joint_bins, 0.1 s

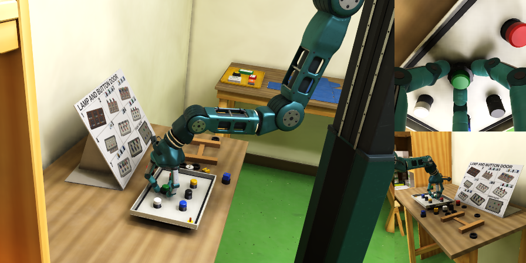R joints 0 9 85 -8 -54 -167, 500 -10 45, 1 0 -100, -98 17 -1, 30, tips 0 -23 152, 21 12 153, -20 11 152. Torso joints 844. Base. Camera 682 971 696, -24 -88 -42, -97 22 9

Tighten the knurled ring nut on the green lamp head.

127 129 127 124 127 133 48 128 126 128 130 129 128 129 127 128 128 128 128 128
